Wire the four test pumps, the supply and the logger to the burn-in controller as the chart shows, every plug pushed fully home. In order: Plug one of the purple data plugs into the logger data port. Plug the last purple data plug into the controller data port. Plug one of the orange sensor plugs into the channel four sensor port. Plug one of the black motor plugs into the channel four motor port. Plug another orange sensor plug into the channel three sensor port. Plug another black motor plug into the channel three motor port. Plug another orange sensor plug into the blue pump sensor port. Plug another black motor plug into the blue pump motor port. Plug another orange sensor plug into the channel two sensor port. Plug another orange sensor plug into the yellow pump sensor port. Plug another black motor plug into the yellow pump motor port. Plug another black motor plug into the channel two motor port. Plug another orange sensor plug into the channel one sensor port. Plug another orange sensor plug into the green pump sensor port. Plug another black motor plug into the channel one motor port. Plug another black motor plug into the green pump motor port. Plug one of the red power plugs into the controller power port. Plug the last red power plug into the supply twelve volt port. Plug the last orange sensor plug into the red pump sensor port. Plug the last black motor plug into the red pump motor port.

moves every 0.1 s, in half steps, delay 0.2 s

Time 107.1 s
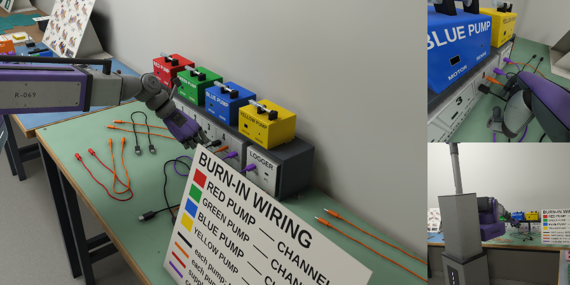C531 R480668528527588538570509430008t518529604i518567605m506537587r492531578l482532570e428616510

R466502539502458501500t500500501i500499500m500499500r499500500l500500501
R466504539502458501500
R466504539500458500500
R466504539500460500500m500501500
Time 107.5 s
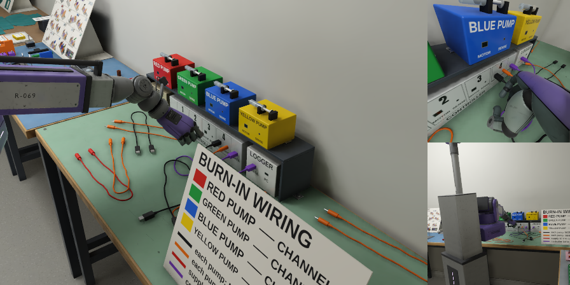C531 R473669536515588545588509453006t518530604i518566605m506536586r491531578l482532570e422616508

R465502541502460501500
R462502542502458501500t500500499
R459502540503458499500
R456502541501458498500
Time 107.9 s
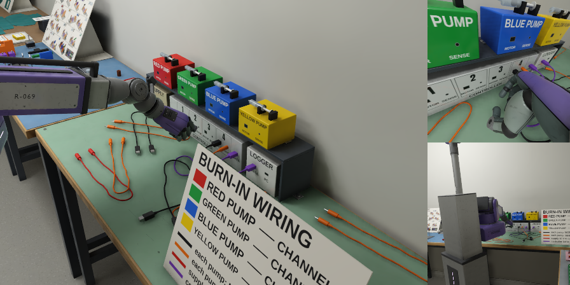C531 R466670545502588547597509478007t518529605i518566605m506536587r491531578l481532571e420617507

R456502541500458500500
R455502543500458500500
R453502542502458501500
R451500543503460499500
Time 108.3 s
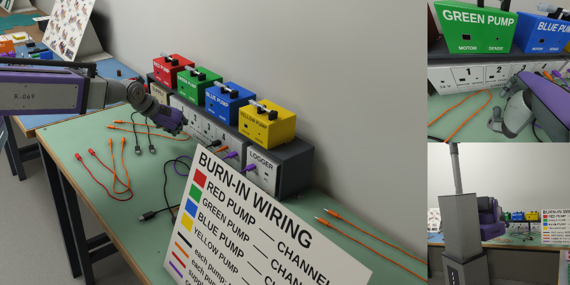C531 R457671553489588545599508507007t518529604i518566605m506537587r491531579l481532571e417618508

R451500543503460499500
R452500544503458499500
R452502544503458499500
R453500542503458499500
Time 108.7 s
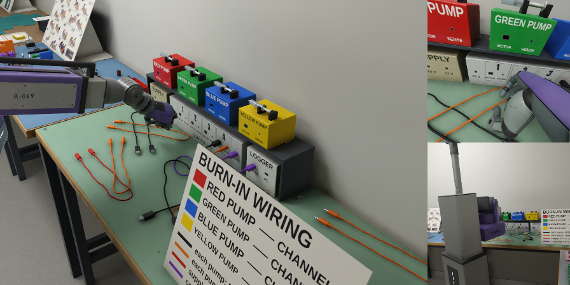C531 R447671562479588542594507534007t518529604i518566605m506537587r491531579l481532571e416618511

R453500542501458498500
R453498542500458500500
R453498542502458501500
R455496538504458500500
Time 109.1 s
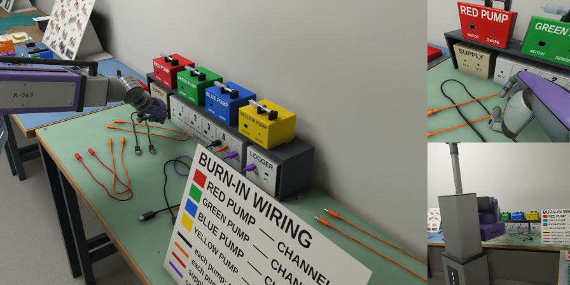C531 R436671572468589533578505562007t518529604i518566605m506537587r491531579l481532571e417619517

R457496539504458500500
R457496539503458499500
R457498539503458499500
R458498537503458499500
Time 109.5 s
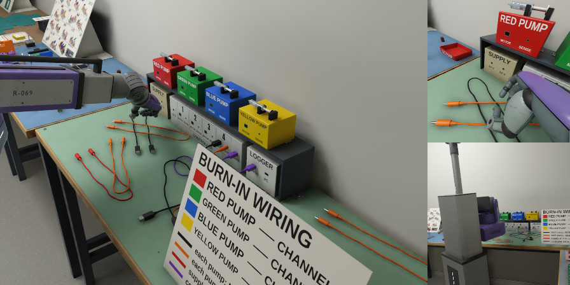C531 R428671579461588526560503580007t518529604i518566605m506537587r491531579l481532571e418620522

R458502537504460502500
R460506536504462502500
R467512528504466500500
R477518520503474499500
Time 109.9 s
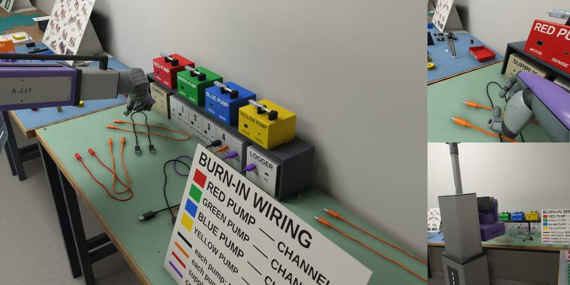C531 R420672586456588516536501593007t518529604i518566605m506537587r491531579l481532571e420621531

R486518511502484501500
hold
hold
R499498497
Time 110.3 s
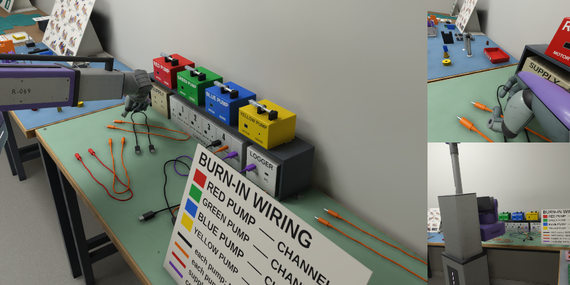C531 R415675590454588510520500598007t518529604i518566605m506537587r491531579l481532571e421624537

hold
R496500500
R480512504500502500500
R464528510
R457544511500504500500
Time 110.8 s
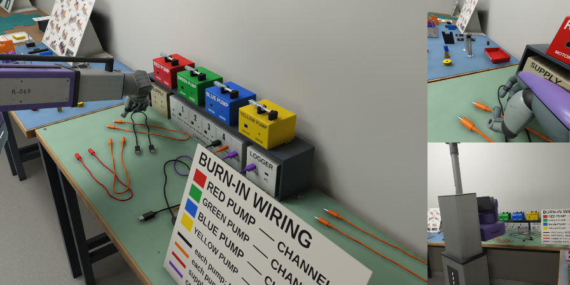C531 R414676590454588510521500598007t518529604i518566605m506537587r491531579l481532571e420626538

R462550511
R475546506
R490536502
R498520499
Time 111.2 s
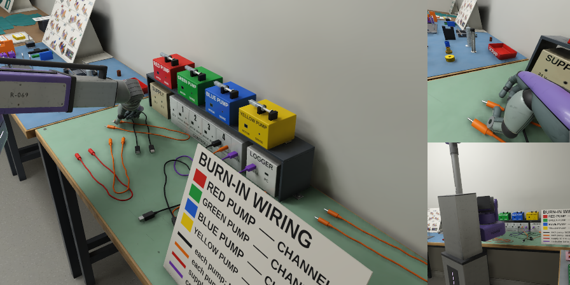C531 R407684592454588511522500597007t518529604i518566605m506537587r491531579l481532571e415632539

hold
R499506497498500499500t500503501i500497501
Rt500504501
Ri500496500
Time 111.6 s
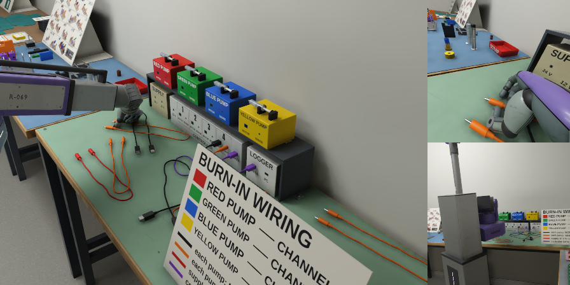C531 R407687593454588511523500597007t518529603i518566604m506537587r491531578l481532571e414635540

Rt499504500i500496500
Ri500496500
Ri500496500r501500499
Rt499503501i500496500
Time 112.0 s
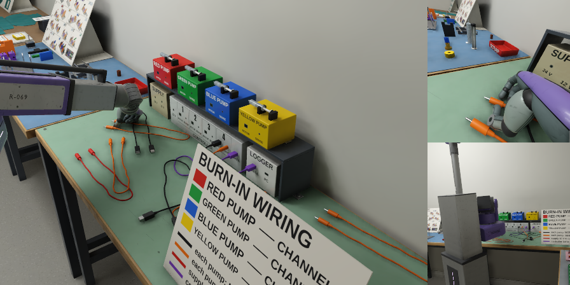C531 R407687593455589510523500597002t519532604i519562604m506537587r491532579l481532571e414635540

Rt499503501i501496500
Rt499501501i500498500
Rt499503499i500497498m500499499r500499498l501500499
Rt500507497i501493496m500498496r500499496l502499496
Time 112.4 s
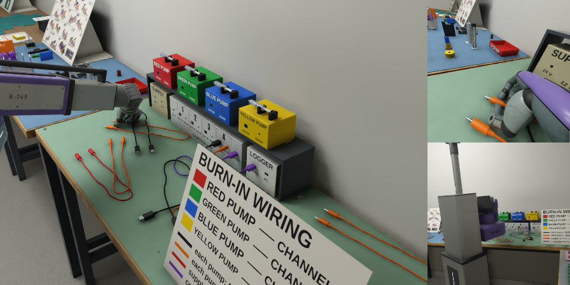C531 R407687593455589510522500597000t519534604i519558604m506537587r491532579l481532571e414635540

Rt500509496i502491495
Ri502491495m500498496r500499496l502499496
Rt500509496m500498496r500499496l501499496
Rm501498496r500499496l501499496
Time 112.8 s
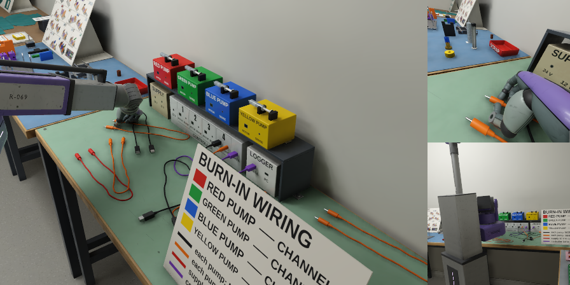C531 R407687593455589510522500597000t519536603i520557603m506535583r491532577l483531567e414635540

Rm501499496r501499496l501499496
Ri501491494m500499496r501499496l501500496
Rm500499496r501499496
Rm500499496r500499496l500500498
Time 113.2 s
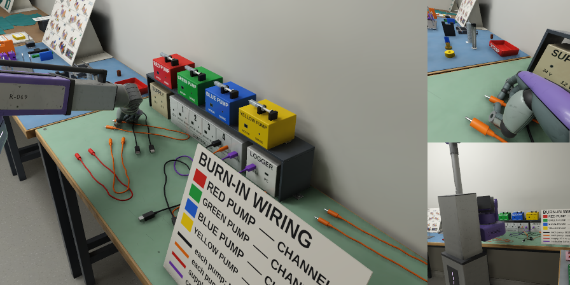C531 R407687593455589510522500597000t519536604i521557604m507533578r491531573l484530561e414635540

Rt499509495m500499496r500499496l500500498
hold
Rm500500497r500499496l500501499
hold
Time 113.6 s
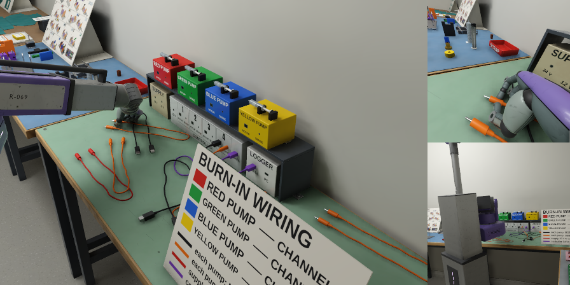C531 R407687593455589510522500597000t520537604i522557603m507531573r491531570l484530559e414635540

R499494497m500501498r500500496l500501499
R502470496502504501500
R510450489500512500500r500499496
R524446478500524500500t500506496i499493496
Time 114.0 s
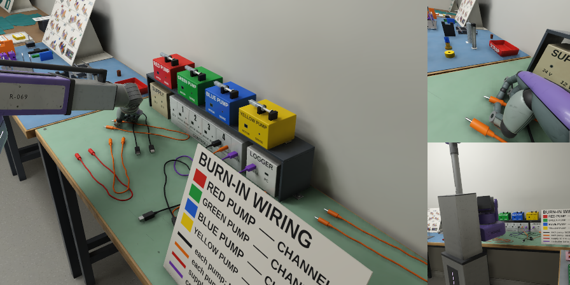C531 R407687593455589510523501597000t518537604i522557603m507532570r491530567l484531557e414635540

R534456470500534500500t500504497i498495498
R541470466498540499500m500500501l500500502
R541478466498542499500i500494497r500500498
R543484465498542499500t501505496i502492495
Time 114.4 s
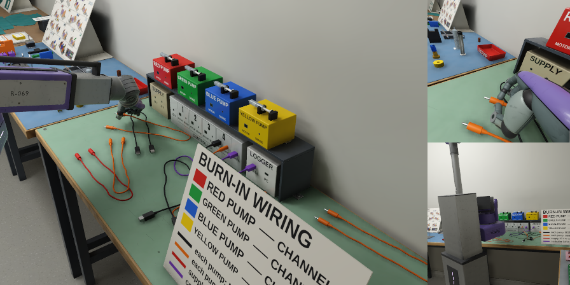C531 R412678589457588518540501592000t517537605i519557604m507532570r492529565l484531556e412627534

R543486465499542497500t501506496
R543488465499540497500t501507496i502491494m500500499l501500501
R544488463498540499500t500508495i501490494
R547488462498542499500
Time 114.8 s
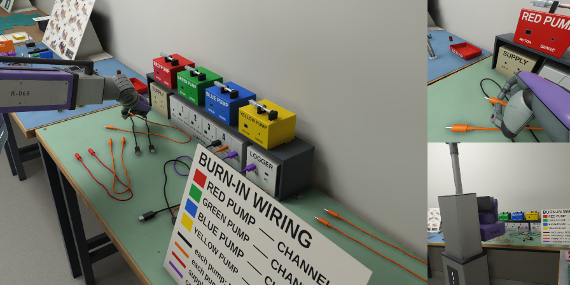C531 R422674582465589529567501575000t518537604i520557604m507532571r492529565l483531557e409623525

R548490461498542499500t501509495
R548492459499542497500
R549492457499540497500
R550492455499540497500
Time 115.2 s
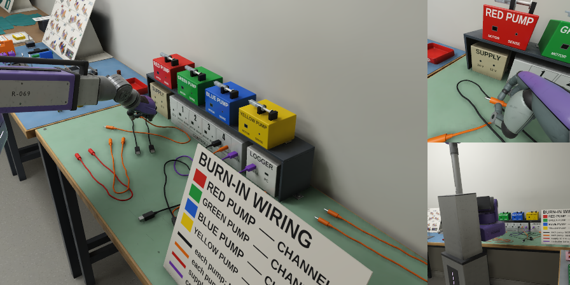C531 R430673576473589536583502556000t517537605i519557604m507532570r492529565l483531557e408621520

R552494456498542499500
R553496454498542499500
R553496454499542497500
R551496453499542497500
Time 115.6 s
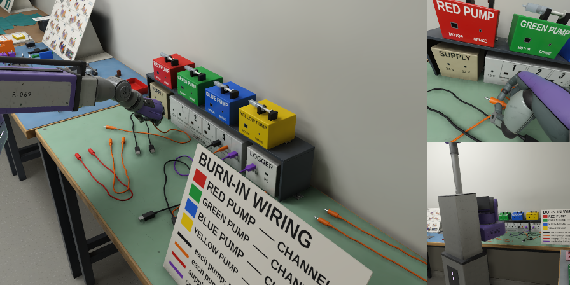C531 R441672568485589542595502531000t517537605i519557604m507532570r492529565l483531557e408620516

R548496454499542497500
R544498454499542497500
R542500454497542496500
R540500453498544495500
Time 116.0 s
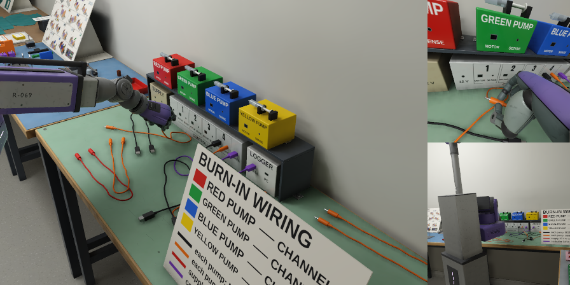C531 R451671559498589545600501503000t517537605i519557604m507532570r492529565l483531557e409619514

R540500453498544495500
R536502453498542495500
R533502454496542494500
R531504453496542494500t500509495i502490494
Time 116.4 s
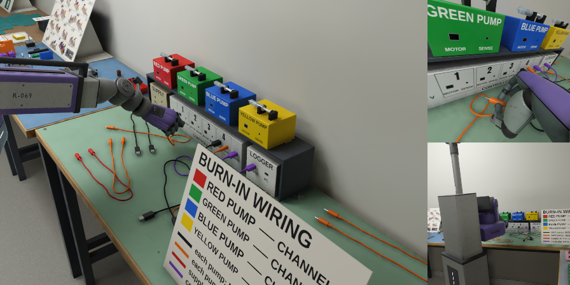C531 R460671550513590543597498475000t517537605i519557604m507532570r492529565l483531557e410620514

R529504454496542494500
R529504454496542494500
R528504456496542494500
R529504458495542493500
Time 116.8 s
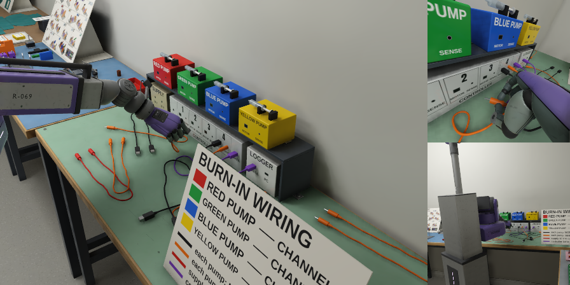C531 R466672541527589536586494449000t516537605i520556604m507532570r492529565l483531557e412622516

R533504463495542493500
R540504468495540493500
R543504479496534494500
R545502495495524496500
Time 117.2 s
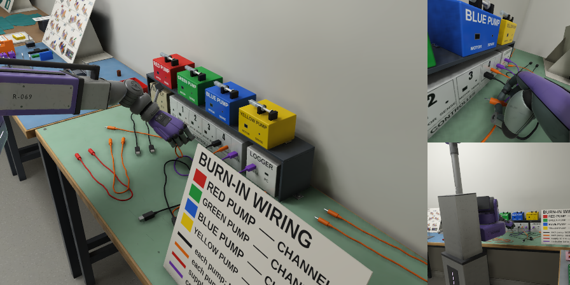C531 R473673533540588524568489427000t516537605i520556603m507532570r492529565l483531557e415624520

R535500506496514498500t501506496i501493496r500500497
R520500505t501503497i501495497
Rm500500501r500500498
R499498497m500500502r500500499l500500502
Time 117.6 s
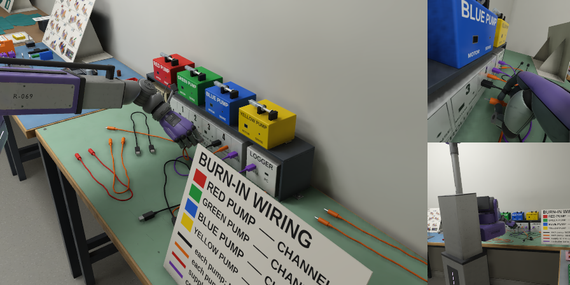C531 R481673532545588516556486418000t516536605i519556604m507532570r492529565l483531556e424626526

hold
hold
hold
R511498505504502497500t500504497l501500502
R521498512504504495500i501494496l501500501
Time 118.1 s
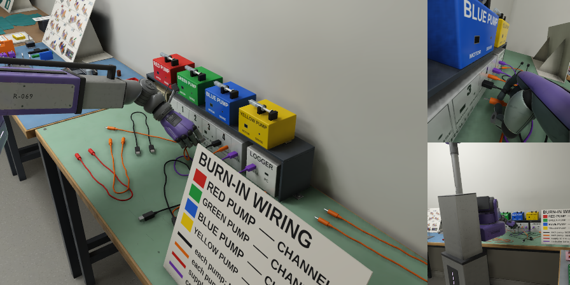C531 R481673532545588516556486418000t517536605i520557604m507532572r492529565l483531557e425627527

R524498516504504495500t500505497m500500499
R518498513502504496500r500500498l501500500
R514498509i500494496
R511498505m500500499
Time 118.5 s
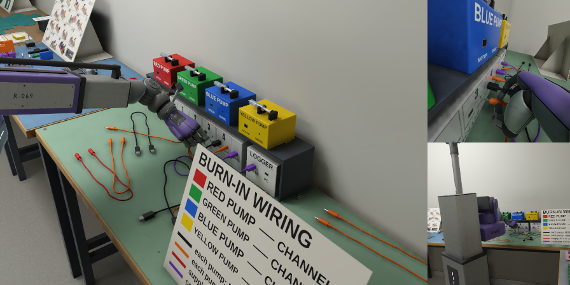C531 R485673535548586517554486417000t516536605i520557603m507532571r492529565l483531557e427627529

hold
hold
hold
hold
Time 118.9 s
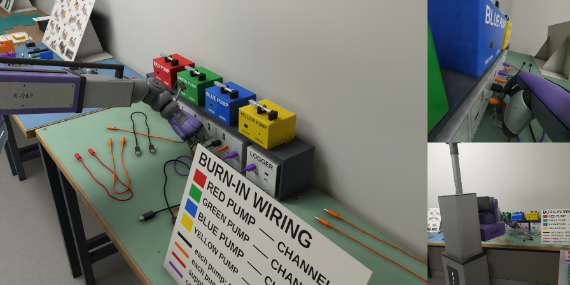C531 R487673536548586516553486416000t516536605i519556603m507532570r492529565l483531557e429628531

R502498501t501506496i501493496l500500501
R504498502t502510493i502489493m500500501
R505498503t502511492i503488492
R507500503m500501500
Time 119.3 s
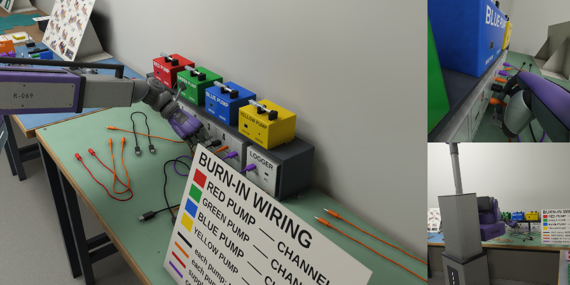C531 R487673536548586516553486416000t516537605i519556603m507532570r492529564l483531557e429628531

R507500503t502514491i502487491m500500499l501500500
R507498503t503516489i503485489
R505498503503502499500t504519487i504483487
R507500503504504500500t504521485i504481485
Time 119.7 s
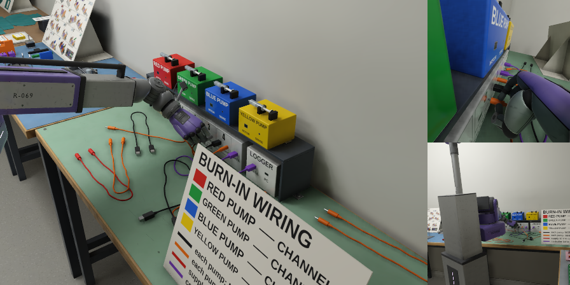C531 R488673537548586516553486416000t515537605i520556603m507532570r492529564l483531557e430628532

R509502504505504503500t505523482i505480482
R509500504505506503500t506524481i505479481
R509502504505506503500
R509502504505506503500
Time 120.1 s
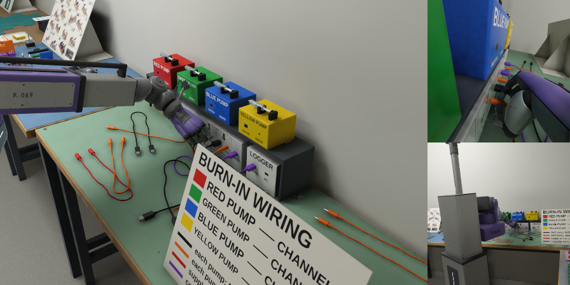C531 R489673537548586517551489415000t514537605i519556603m507532570r492529564l483531557e432627533

R509502504505506504500
R511502505505506504500
R513502506504504502500
R513502506
